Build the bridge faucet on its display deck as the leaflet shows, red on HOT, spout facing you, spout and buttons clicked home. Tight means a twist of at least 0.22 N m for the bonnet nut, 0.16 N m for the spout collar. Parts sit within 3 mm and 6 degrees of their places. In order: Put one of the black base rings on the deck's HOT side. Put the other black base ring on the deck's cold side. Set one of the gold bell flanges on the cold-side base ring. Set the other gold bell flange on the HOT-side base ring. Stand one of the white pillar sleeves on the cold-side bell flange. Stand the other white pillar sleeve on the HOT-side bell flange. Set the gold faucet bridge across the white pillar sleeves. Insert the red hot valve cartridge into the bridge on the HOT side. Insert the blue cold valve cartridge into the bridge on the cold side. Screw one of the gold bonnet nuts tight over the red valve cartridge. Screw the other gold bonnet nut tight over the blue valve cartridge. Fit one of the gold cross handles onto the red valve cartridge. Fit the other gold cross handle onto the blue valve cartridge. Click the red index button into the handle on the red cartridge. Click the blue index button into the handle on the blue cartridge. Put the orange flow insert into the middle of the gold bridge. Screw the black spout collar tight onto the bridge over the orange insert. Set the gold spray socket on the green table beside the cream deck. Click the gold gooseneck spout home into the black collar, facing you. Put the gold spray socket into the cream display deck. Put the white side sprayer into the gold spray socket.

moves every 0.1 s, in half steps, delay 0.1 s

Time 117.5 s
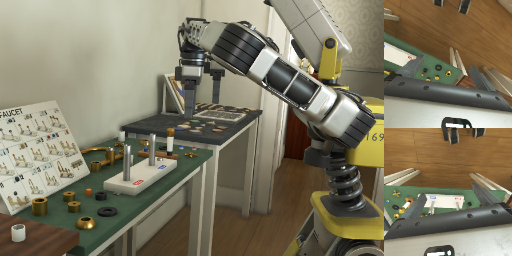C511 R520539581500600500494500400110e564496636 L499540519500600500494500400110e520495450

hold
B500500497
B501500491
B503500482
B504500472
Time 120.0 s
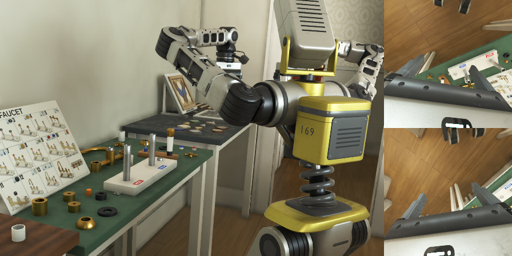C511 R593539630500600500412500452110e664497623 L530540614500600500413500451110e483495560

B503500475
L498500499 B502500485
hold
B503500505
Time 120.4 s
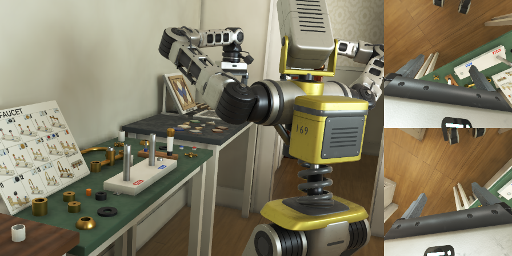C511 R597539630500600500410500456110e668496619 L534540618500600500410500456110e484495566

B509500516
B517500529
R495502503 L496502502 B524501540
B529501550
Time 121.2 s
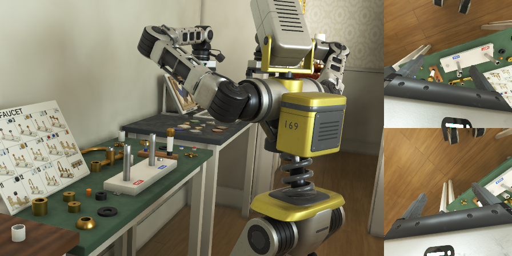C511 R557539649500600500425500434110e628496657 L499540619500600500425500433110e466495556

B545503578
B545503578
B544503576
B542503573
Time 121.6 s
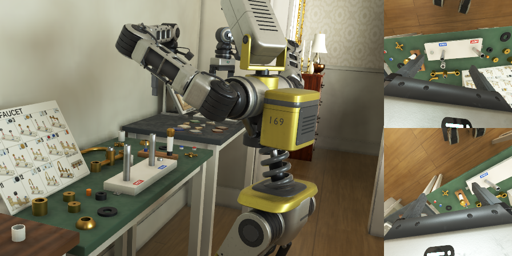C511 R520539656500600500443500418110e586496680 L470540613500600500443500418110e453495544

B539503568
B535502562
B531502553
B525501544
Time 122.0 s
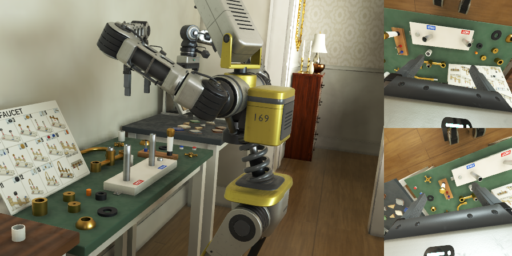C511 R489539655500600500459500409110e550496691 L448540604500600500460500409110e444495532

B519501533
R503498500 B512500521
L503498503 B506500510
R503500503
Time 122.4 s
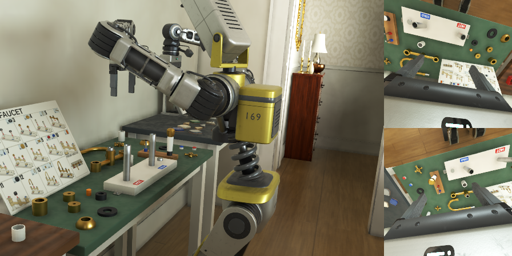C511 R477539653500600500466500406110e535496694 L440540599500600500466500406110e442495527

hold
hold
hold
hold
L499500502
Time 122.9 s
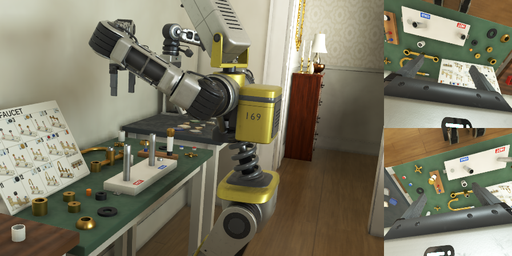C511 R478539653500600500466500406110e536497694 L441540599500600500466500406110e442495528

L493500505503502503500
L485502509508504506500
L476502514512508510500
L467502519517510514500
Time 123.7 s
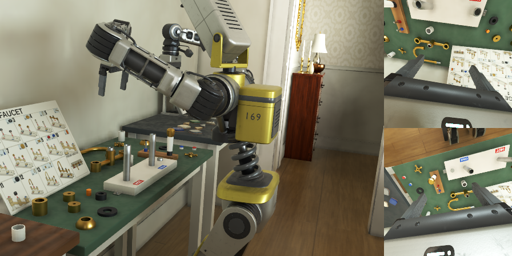C511 R478539653500600500466500406110e536496694 L427539607482595524450512414110e441497523

L430474536530528539500e495512471
L426464535529532547500e495514471
L427454534529536554500e496516466
L429444530527538563500e498516465
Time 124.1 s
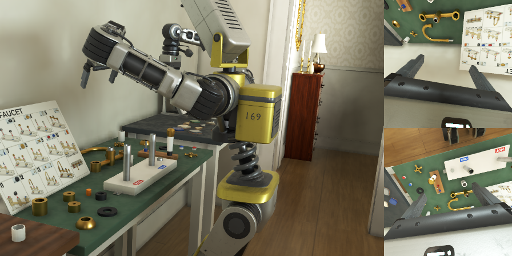C511 R478539653500600500466500406110e536497694 L411532615461577550428508431110e440500516

L436432525524540568500e499516460
L448422520521542576500e499518460
L462416516516544582500e500520459
L480414509514544588500e503522458
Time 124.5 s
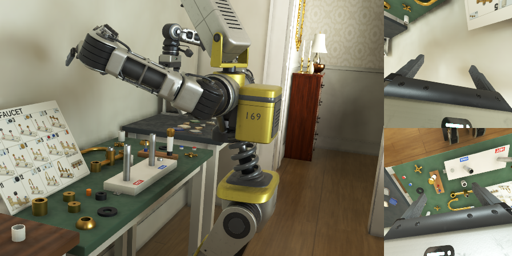C511 R478539653500600500466500406110e536496694 L400516620448541575415471456110e439504508

L499416502509544594500
L519424492504542601500
L535434485500542605500
L549456478496540610500
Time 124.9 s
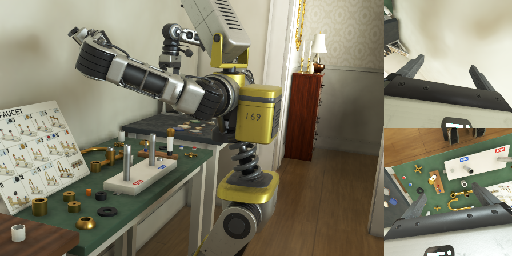C511 R478539653500600500466500406110e536497694 L403500618460502592447418478110e441509498

L557480471490538615500
L563508463484536616500
L565534457481534616500
L564562449478536616500
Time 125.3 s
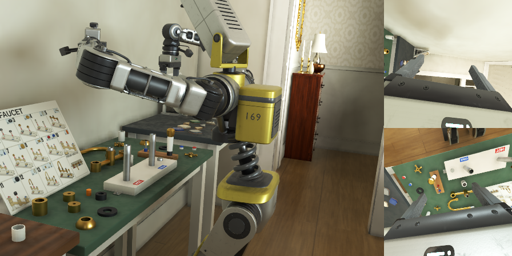C511 R478539653500600500466500406110e536497694 L416500611491490599526404493110e444513488

L562586442477538612500
L560604435474542605500e523518459
L555616426475546598500e524510463
L549622416474548590500
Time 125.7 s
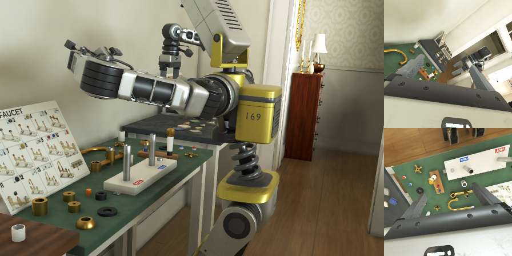C511 R478539653500600500466500406110e536497694 L429522596522514597586450488110e449517479

L544626407473550581500
L537624399472552570500
L531618394472554560500
L528610392473554553500e523510475
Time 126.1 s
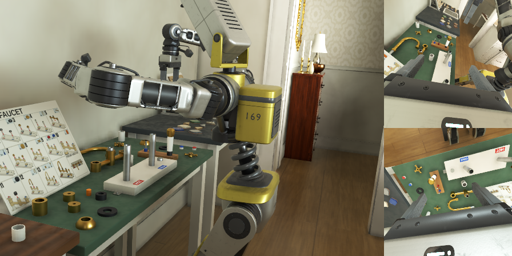C511 R478539653500600500466500406110e536497694 L437548575539548579591495458110e455521471

L524598391475552544500e523506478
L520584393475550534500e521506481
L517572399476546527500
L516560407478540521500
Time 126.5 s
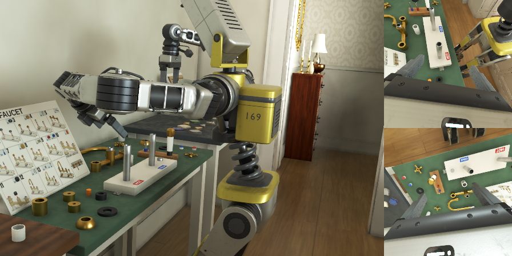C511 R478539653500600500466500406110e536497694 L442567552547572552569507428110e460523466

L514548416480536515500
L511538426484532510500
L508530439487526507500
L506522454489520504500
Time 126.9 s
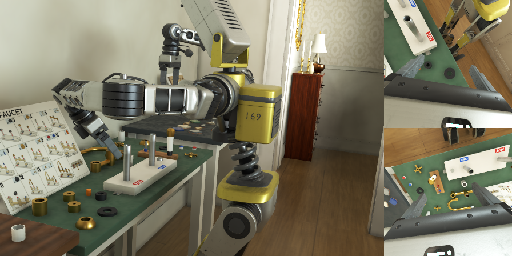C511 R478539653500600500466500406110e536497694 L444576535550581531549503413110e464525464

L505514465492514504500
L503508480494508501500
L501502493
hold
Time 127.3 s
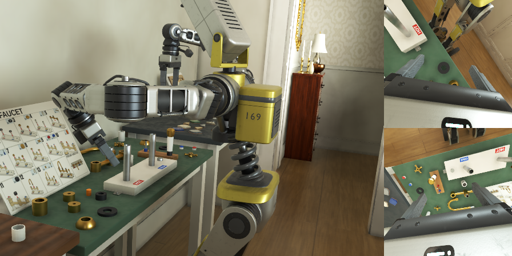C511 R478539653500600500466500406110e536497694 L445578530551583524543500410110e464526463

hold
hold
R500506510498508499500 L502518501499496502470
R498514524497520495500 L502540501499490502500
R496526543493538489500 L500574500500482500500
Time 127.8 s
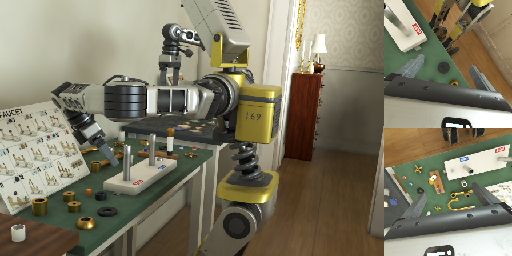C511 R478540654501600499462499408110e536498695 L445581530550583525545500411084e465527463

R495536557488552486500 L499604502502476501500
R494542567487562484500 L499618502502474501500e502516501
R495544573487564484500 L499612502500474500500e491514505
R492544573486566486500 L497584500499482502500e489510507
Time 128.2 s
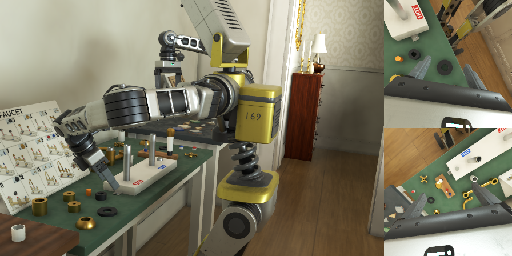C511 R477548667509599488429498430110e539505698 L445603531545583533559500420080e464531463

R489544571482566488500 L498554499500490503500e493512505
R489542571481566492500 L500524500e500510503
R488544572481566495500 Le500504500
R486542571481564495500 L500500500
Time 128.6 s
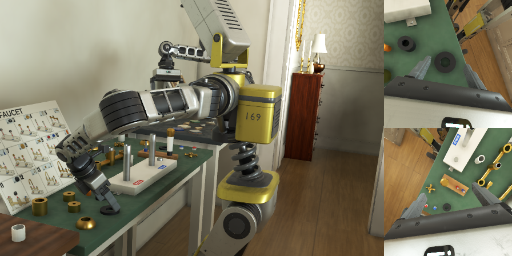C511 R474557683507595470404498473110e543512701 L444613531542583536565501424080e464532464

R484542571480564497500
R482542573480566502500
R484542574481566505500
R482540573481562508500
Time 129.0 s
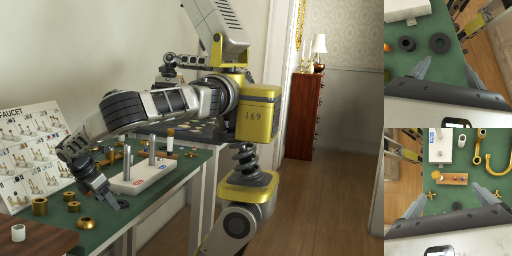C511 R471566699489589456403499523110e547519702 L444613531542583536565501424080e463532464

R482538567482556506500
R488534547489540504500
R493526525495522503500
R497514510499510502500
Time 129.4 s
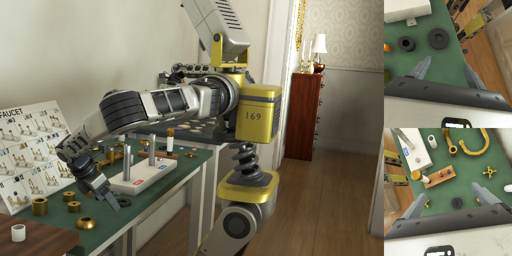C511 R468574711469583454417500555110e549523702 L444613531542583536565501424080e463532464

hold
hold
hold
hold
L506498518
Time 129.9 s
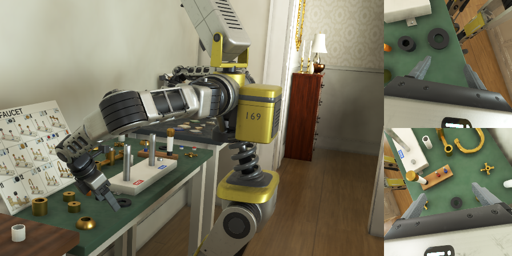C511 R468575712468583455418500558110e549523702 L444613531542583536565501424080e463532464

L516496538
L529494567
L535494584
L527500568
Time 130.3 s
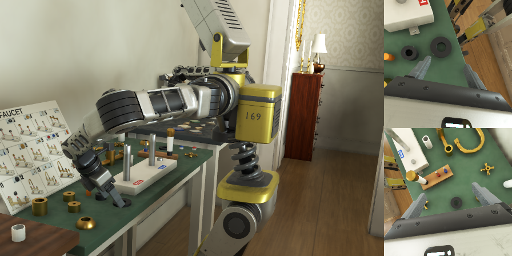C511 R468575712468583455418500558110e549523702 L449612541542583536565501424080e458532468

L517508539
L507508516
hold
hold
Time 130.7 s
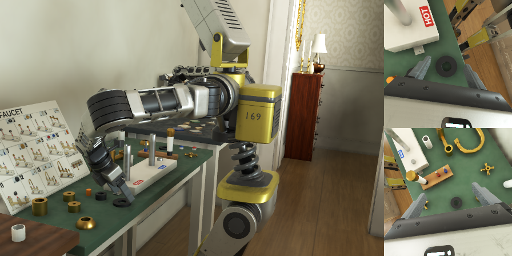C511 R468575712468583455418500558110e549523702 L452613549542583536565501424080e455533471

L498510499
L498520499
L500522500498500499500e488500511
L500520500
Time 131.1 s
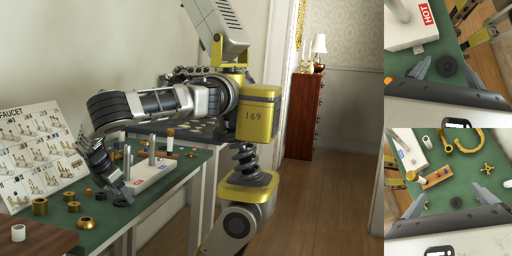C511 R468575712468583455418500558110e549523702 L452616549542583536565500424080e454534472

L500512500
hold
hold
hold
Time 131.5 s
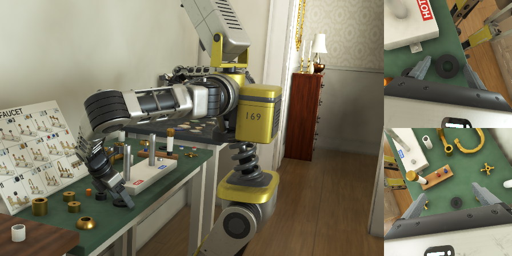C511 R468575712468583455418500558110e549523702 L452618549542583536565500424080e453534473

L500500500500500500460
L500500500500500500460
L500500500500500500460
L500500500500500500490
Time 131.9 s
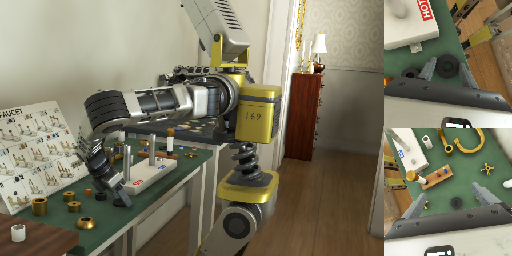C511 R468575712468583455418500558110e549523702 L452618549542583536565500424055e453534473

L500492500500500500490
L500478500500500500490
L499452502
L499422502
L499400507
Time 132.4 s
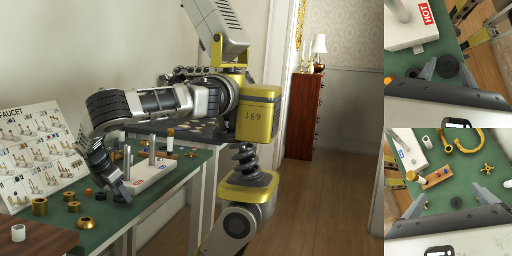C511 R468575712468583455418500558110e549523702 L452610549542583536565500424055e456531470

L499390520
L497394539e489466514
L497404562e469462532
L496418582e452462556
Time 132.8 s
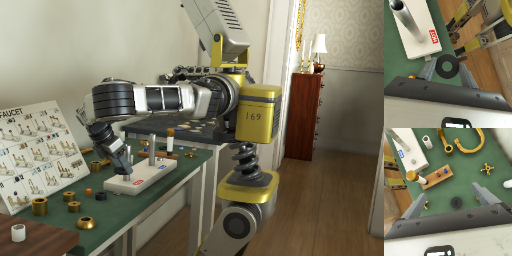C511 R468575712468583455418500558110e549523702 L451588555542583536565500424055e454524472

L493432595e445462571
R500502500 L492444599e448462581
L492450596e456464580
L495470573
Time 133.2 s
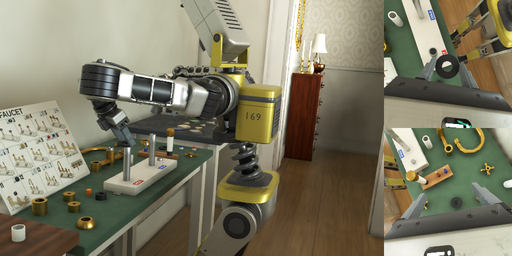C511 R468576712468583455418500558110e549523702 L450573575543583535565499424055e443516489

L497502542
L499518517
hold
hold
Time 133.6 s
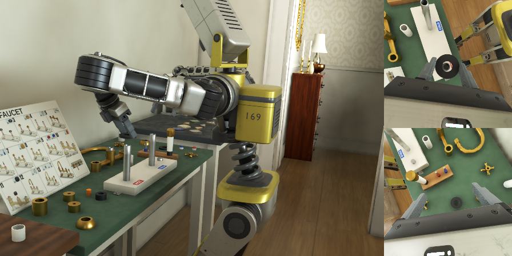C511 R468575712468583455418500557110e549523702 L450573583543583536565500424055e441516494

hold
L498514499
L498526499
L498530499
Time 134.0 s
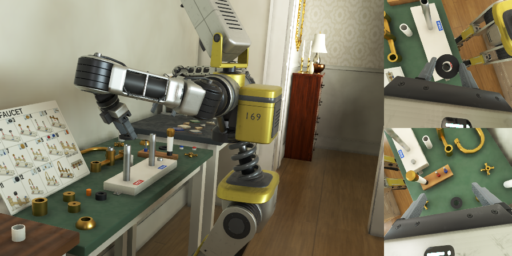C511 R468575712468583455418500558110e549523702 L450575583542583536565500424055e440517494

L500528500
L500528500
L500532500
L500552500
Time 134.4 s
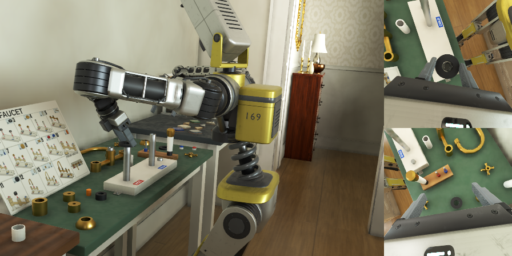C511 R468575712468583455418500558110e549523702 L450581583542583536565500424055e440520495

L500572500e492524509
L498586499
L498590499
L500582500
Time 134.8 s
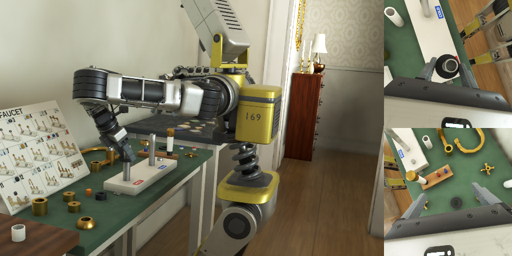C511 R468576712468583455418500558110e549523702 L450597583543583536565500424055e438527497

L500566500
L500542500
L500524500
L500510500
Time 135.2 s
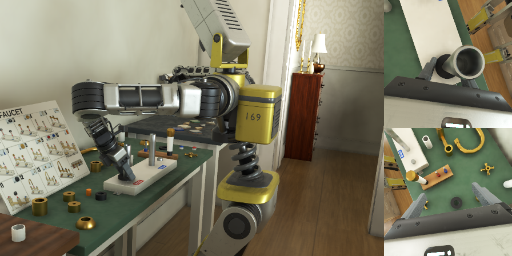C511 R468575712468583455418500558110e549523702 L450610583542583536565500424055e437533499

hold
hold
R502514504500502500470 L500500500500500500519
R502530510500506500500 L498498499
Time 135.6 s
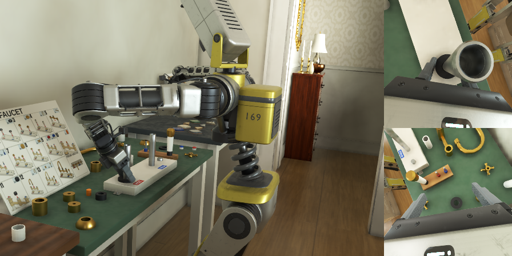C511 R468576712468583455418500558108e549524702 L450610583542583536565500424055e437533500

R505556517500512500500 L492488494
R505578522500516500500 L487474482500502500500
R507596526499520502500 L480462448500508500500
R509602528500522500500 L480456417500516500500e528476440
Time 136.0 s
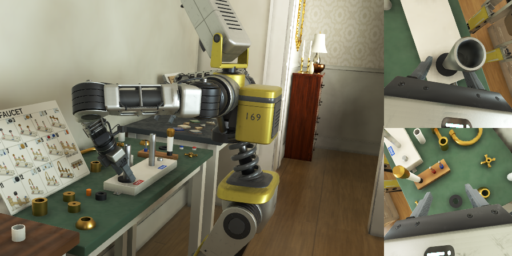C511 R469589716464583458424500565080e549528703 L448607580543583535564500423074e439531494

R510598529500520500500 L477452397500522500500e538474428
R507588526500518500500 L475448390500524500500e543480427
R505566517500512500500e486522499 L475448387498524499500e544482435
R504540508502506501500 L475450385498524499500
